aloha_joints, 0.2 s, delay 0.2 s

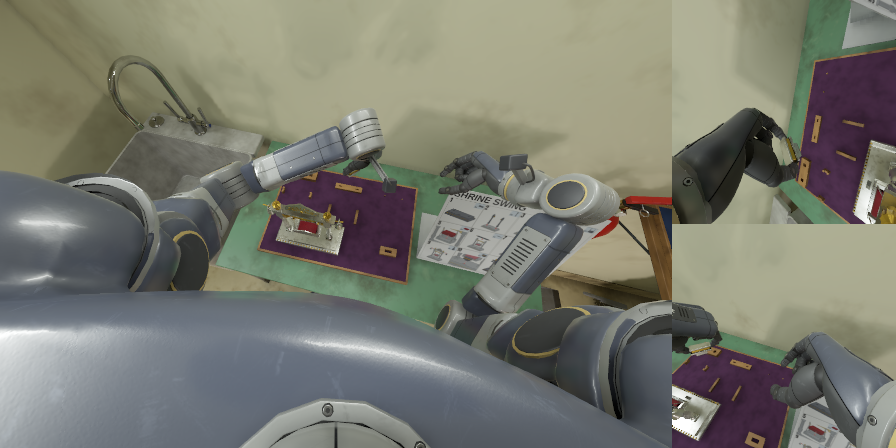R joints 40 14 -22 120 41 -96 13, 433 -173 363, 0 54 -84, 100 0 0, 19, tips 15 23 125, 15 70 126, 6 43 74, -10 40 66, -21 39 60. L joints 18 47 -71 101 19 -99 15, 463 51 304, 3 44 -90, -80 55 24, 24, tips 15 -19 124, 16 -71 125, 6 -45 63, -10 -43 56, -22 -42 51. Torso joints 808. Base. Head 13 68. Camera 89 13 824, 36 9 -93, 23 -97 0
[0.306, 0.827, -1.234, 1.763, 0.339, -1.724, 0.265, 0.25, 0.015, -0.019, 0.124, 0.016, -0.071, 0.125, 0.006, -0.045, 0.063, -0.010, -0.043, 0.056, -0.022, -0.042, 0.051, 0.704, 0.238, -0.391, 2.100, 0.722, -1.675, 0.223, 0.20, 0.015, 0.023, 0.125, 0.015, 0.070, 0.126, 0.006, 0.043, 0.074, -0.010, 0.040, 0.066, -0.021, 0.039, 0.060, 0.808, 0.000, 0.000, 0.000, 0.233, 1.192]

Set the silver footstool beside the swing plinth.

[0.249, 0.918, -1.134, 1.670, 0.333, -1.946, 0.382, 0.09, 0.016, -0.033, 0.122, 0.017, -0.058, 0.122, 0.006, -0.044, 0.063, -0.010, -0.042, 0.056, -0.022, -0.042, 0.051, 0.705, 0.239, -0.390, 2.100, 0.722, -1.675, 0.223, 0.19, 0.015, 0.023, 0.125, 0.015, 0.069, 0.126, 0.006, 0.044, 0.074, -0.010, 0.040, 0.066, -0.021, 0.039, 0.059, 0.808, 0.000, 0.000, 0.000, 0.232, 1.192]
